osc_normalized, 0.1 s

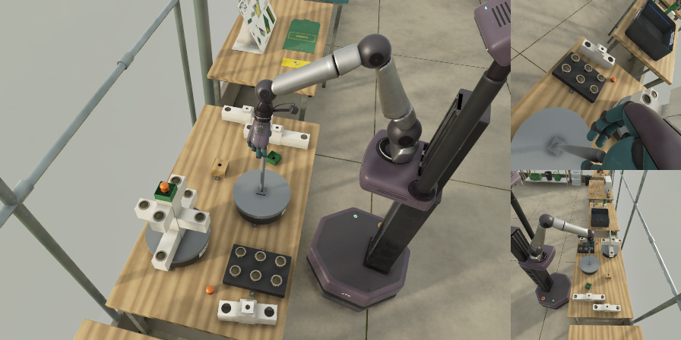R 507 217 367, 5 -28 -96, -16 94 -29, 25, tips 15 27 124, 24 66 125, 6 66 125, -10 41 66, -21 39 59. Base. Camera 183 1060 1359, 24 -58 -78, -91 -41 2

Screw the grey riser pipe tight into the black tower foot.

[-0.005, -0.006, 0.000, 0.003, 0.001, 0.334, 0.48, 0.000, 0.000, 0.000, 0.000, 0.000, 0.000, 0.000, 0.000, 0.000, 0.000, 0.000, 0.000, 0.000, 0.000, 0.000, 0.000, 0.000, 0.000]
